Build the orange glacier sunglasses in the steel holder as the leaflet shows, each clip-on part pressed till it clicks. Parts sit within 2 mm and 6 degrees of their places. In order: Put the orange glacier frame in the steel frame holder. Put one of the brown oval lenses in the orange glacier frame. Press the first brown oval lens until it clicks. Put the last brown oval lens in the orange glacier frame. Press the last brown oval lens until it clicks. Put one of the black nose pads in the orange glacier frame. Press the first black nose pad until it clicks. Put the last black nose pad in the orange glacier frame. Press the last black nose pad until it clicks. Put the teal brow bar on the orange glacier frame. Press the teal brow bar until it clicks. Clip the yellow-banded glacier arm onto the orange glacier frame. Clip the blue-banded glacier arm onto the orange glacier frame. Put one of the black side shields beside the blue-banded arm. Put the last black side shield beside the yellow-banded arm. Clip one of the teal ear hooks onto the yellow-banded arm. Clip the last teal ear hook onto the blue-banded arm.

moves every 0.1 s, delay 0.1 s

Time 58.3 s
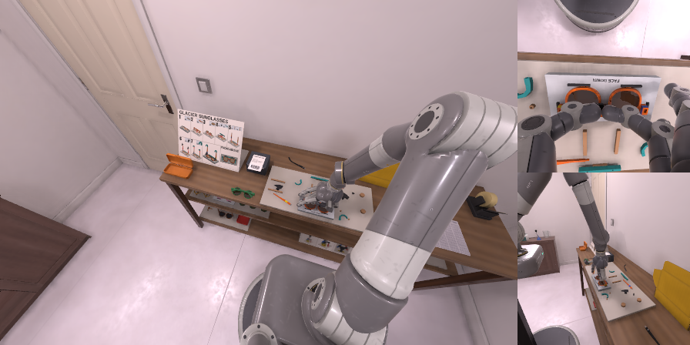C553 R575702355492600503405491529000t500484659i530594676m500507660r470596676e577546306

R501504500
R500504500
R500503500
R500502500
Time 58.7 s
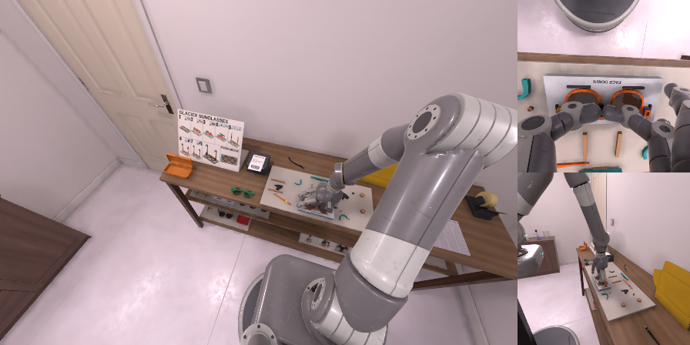C553 R575704355492600503405491529000t500484659i530594676m500507660r470596676e578547308

R500502500
hold
hold
hold
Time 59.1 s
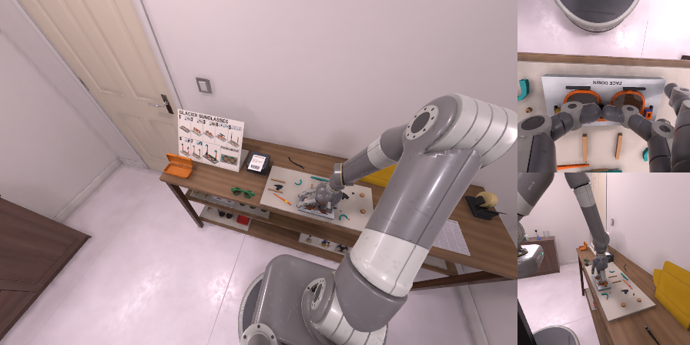C553 R575705355492600503405491529000t500484659i530594676m500507660r470596676e578548308

Rt500503498m500496498
Rt500500499m500499500
Rt500498500m500502500
Rt500497500m500503500
Rt500496500m500505500
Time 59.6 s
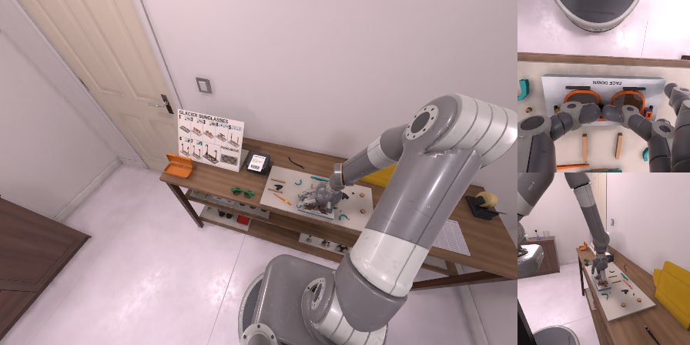C553 R575705355492600503405491529001t500483658i530594676m500508660r470596676e578548308

Rt500492500i500509496m500511500r500508496
Ri500519490m500512500r500517490
R500498500t500496499i500520489r500522486
R500495500i500516489
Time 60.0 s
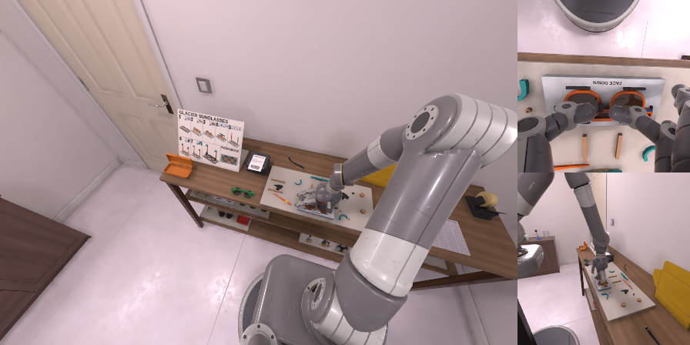C553 R575705355492600503405491529019t500476658i530607670m500519660r470607670e578548308

R501494499499500499500i500511491r500513490
R505495498498500497500i500505496
R509497498498500495500i500506495r500505495
R510500497499500495500
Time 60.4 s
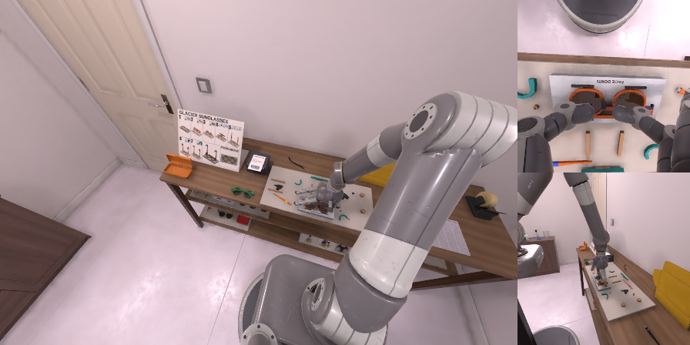C553 R577702354495600501405495529023t500476657i530617663m500522660r470622659e576546307

R509503497499500495500i500505496r500502498
R506505498i500505496
R501507500i500505496
R500508500
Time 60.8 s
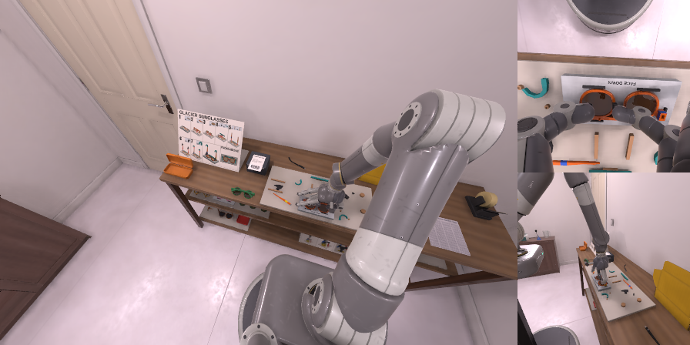C553 R580704353500600500404500529022t500476657i530623659m500521659r470625656e572546309

R501508500
R501508500m500501503
R501507499m500502505
R502506499
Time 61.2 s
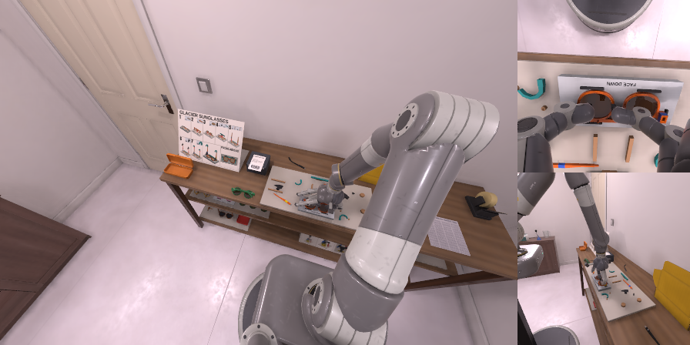C553 R580705354500600501404500529021t500476657i530624657m500520656r470625656e573547311

R502505499m500503506
R502501499m500503507
R501495499m500503507
R501491499m500503506
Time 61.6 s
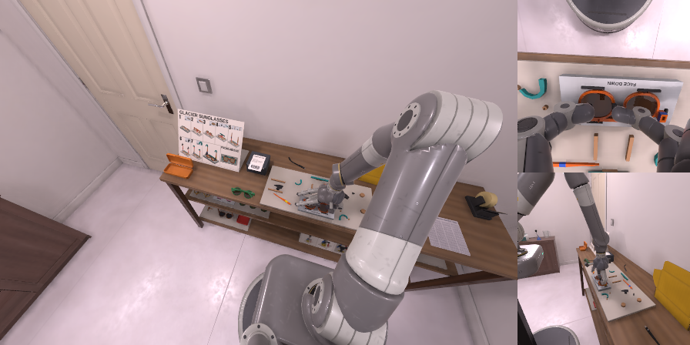C553 R580704353500600501404500529022t500476658i530624657m500521659r470625656e573547310

R500490500m500503504
R500492500m500499499
Rm500498496
hold
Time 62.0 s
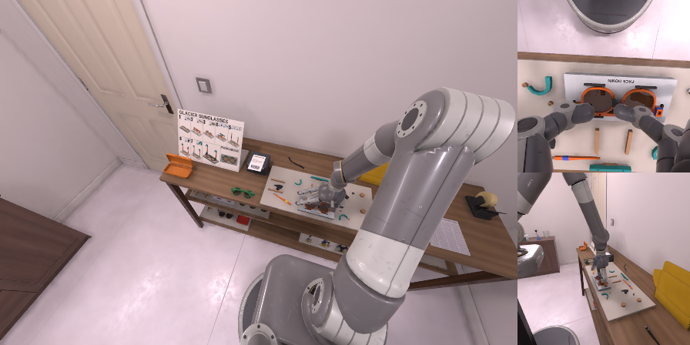C553 R580701353500600500404500529024t500476657i530624657m500523663r470625656e572544307

hold
R509494505500493500500t500496500m500504499
R520489510500485500500t500495500m500506500
R533489515500479500500
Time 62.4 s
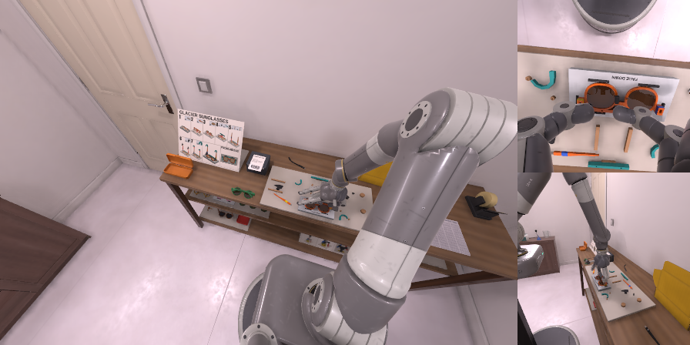C553 R583699355500600500402500522026t500474658i530624657m500523660r470625656e573544307

R542491520499474500500e526509497
R548495523499472500500e530514499
R550498524500471500500e533518500
R551502523500471500500
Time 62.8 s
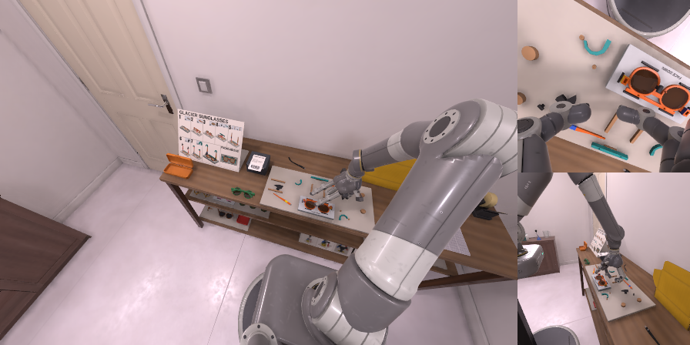C553 R602696363500600499402500481033t500471657i530624657m500527660r470625656e584548305

R550504523501472500500
R545508522501473500500
R539510519501476499500
R528511513501481499500
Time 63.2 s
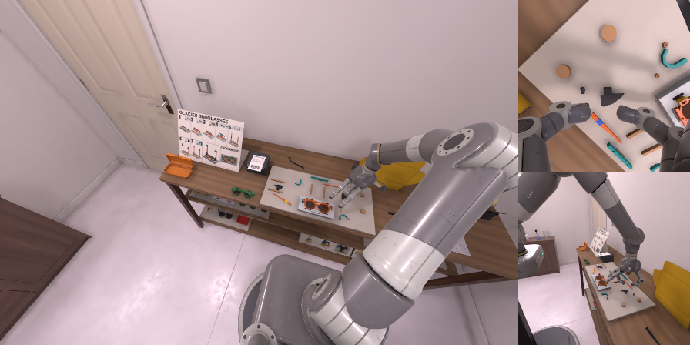C553 R623698373500600499419499442033t500471657i530624657m500528660r470625656e599559306

R517510508500487499500
R508506504500494499500
R502502502501498500500
R500499500
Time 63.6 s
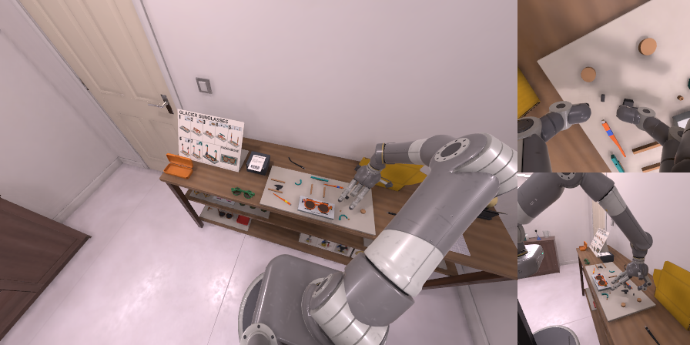C553 R630702377500600499429500429033t500471657i530624657m500528660r470625656e605567307

hold
hold
hold
R499505500t500506501m500495500
R498511500
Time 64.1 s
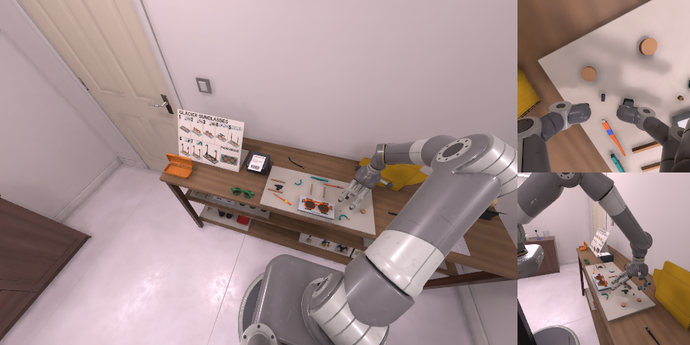C553 R630702377500600500430500429033t500471657i530624657m500528660r470625656e605567307

R498514501500501500500t500506500m500495500
R499515501m500495500
R500514500t500502500m500495500
R500512499t500502500m500495500
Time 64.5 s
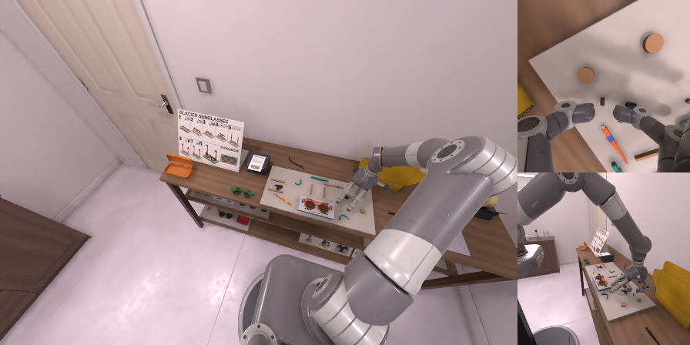C553 R629707377500600500429500430022t500477658i530624657m500522660r470625656e606570309

R500508500t500503500m500495500
Rt500504500m500495500
R500501500t500504500m500495500
Rt500504500m500495500
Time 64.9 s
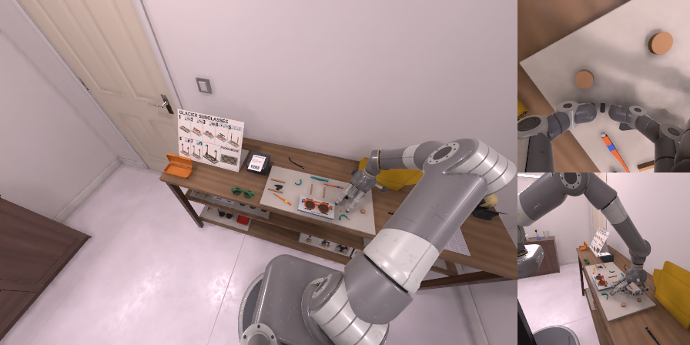C553 R629711377500600500429500430013t500479658i530624657m500516660r470625656e607573310

Rt500504499m500495500
Rt500504499m500495500
Rt500505500m500495500
Rt500504500
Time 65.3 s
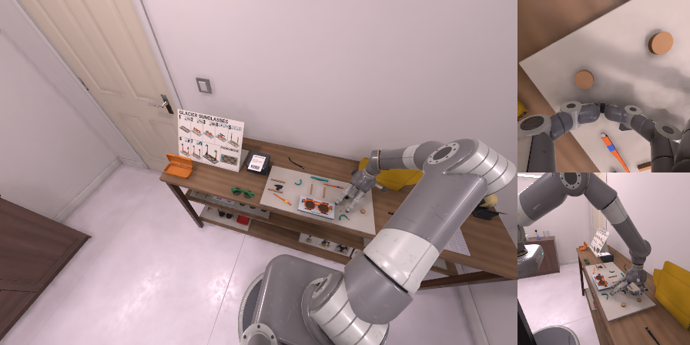C553 R629711377500600500429500430003t500483658i530624657m500510660r470625656e607573310

Rt500500499m500499499
Rt500501498i500498502m500496497r500497503
R499498500i500495504m500494496r500495504
R499495500t500503498i500494505r500493506
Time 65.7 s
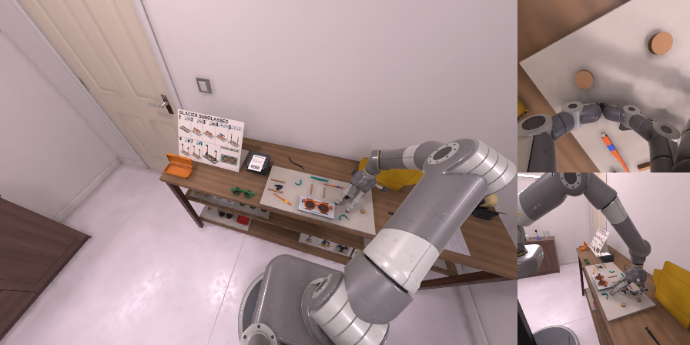C553 R629711377500600500429500430001t500485658i530624657m500509660r470625656e607573310

R500490500i500494505r500492506
R501486500t500504498i500492506m500494497r500493506
R501484500i500492506r500492506
R500486500t500505498i500492506m500493497r500492505
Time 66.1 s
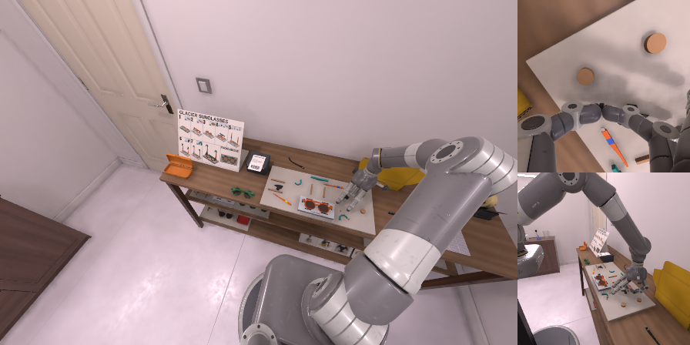C553 R629707377500600500429500430000t500485658i530617664m500508660r470617663e606570309

R500492500i500492505r500492505
Ri500492505m500492496r500492505
R500500500t500505497r500492505
Ri500494503r500492505
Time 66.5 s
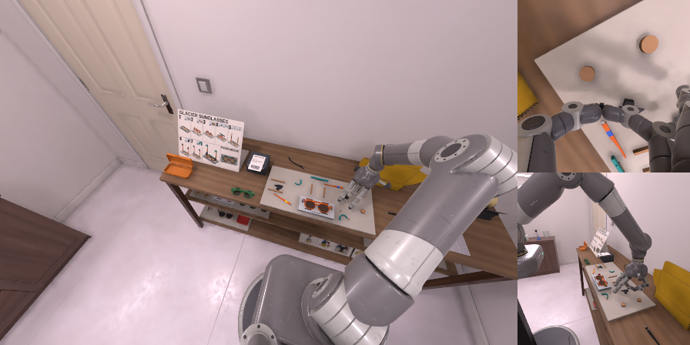C553 R629703377500600500429500430000t500485658i530606671m500508660r470607669e606568307

R498499500500501500500r500491504
R491494497500506499500i500495502r500492504
R481488493499512499500i500495502
R469484489499517498500i500495502
